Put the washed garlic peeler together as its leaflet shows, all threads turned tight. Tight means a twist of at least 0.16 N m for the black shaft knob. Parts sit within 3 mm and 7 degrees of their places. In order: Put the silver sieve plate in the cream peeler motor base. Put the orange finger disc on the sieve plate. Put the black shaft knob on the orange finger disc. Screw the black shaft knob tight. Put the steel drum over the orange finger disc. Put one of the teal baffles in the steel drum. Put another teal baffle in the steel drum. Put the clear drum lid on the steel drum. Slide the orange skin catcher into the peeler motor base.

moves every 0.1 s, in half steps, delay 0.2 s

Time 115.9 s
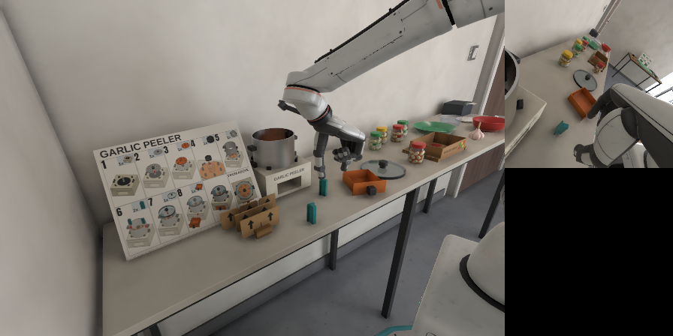C525 R555587422501600500589499545042t522522677i522610678m509562606r486557594l469555584e604482346

R494516526500476500500t500507499i500494499m500500498r500500499l500500499
R491520531500470500500t500503500i500497500m500500499r499500500l500500501
R492524529500474500500t500504500i500496500l500500501
R495526522500480500500t500503500i500497500m500500501r500500501
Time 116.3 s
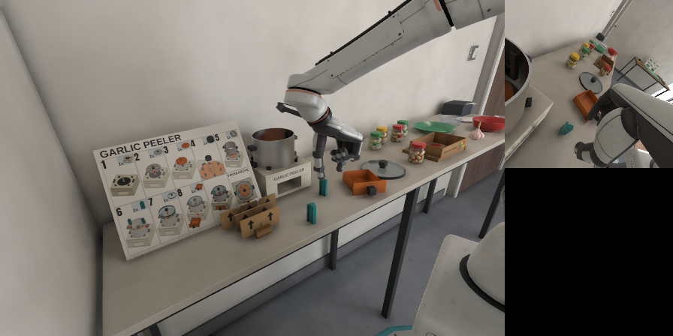C525 R554589426500600500584500554035t522528676i522605678m509562605r486557593l470555584e604482347

R497530513500488502500t500501500i500499500
R499532506502496501500t500508499i500492499m500500498r500500497l501500497
R500530502t500502500i500497500m500500501r500500499l501500500
R500524500t500505499i500495499m500500499r500500499l500500499
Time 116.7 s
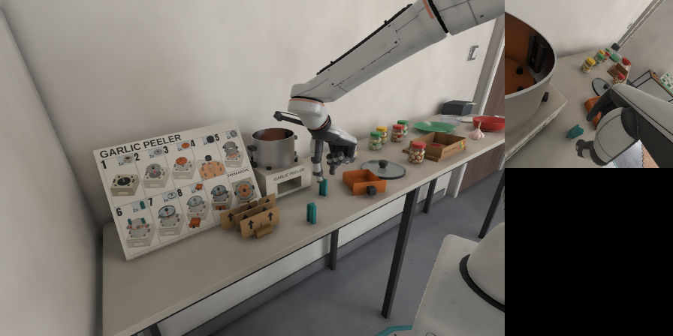C525 R552596431500600499574501567028t522532676i522602678m509562605r486557594l470555585e602483349

R501512498t500498501i500502501m500500502r500500502l500500501
Rt500503500i500497500m500501500r500501500
R502498500t499497501i499502501m500500501r500500501
Rt500498500i499501500
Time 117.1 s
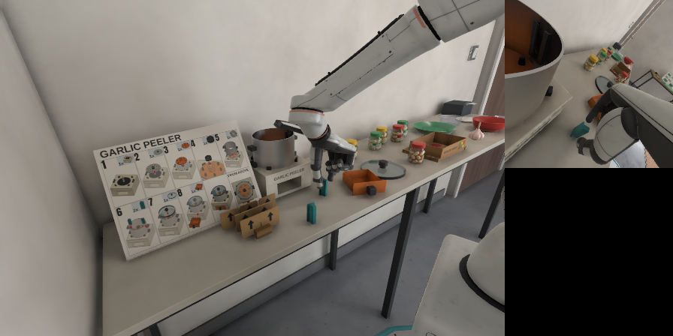C525 R552601431500600500574500567022t522536676i522598677m509562604r486557593l470555584e600483350

Rt500500501i500499500
Rt500505500i500494500
Ri500495500
Rt500506500i500495500
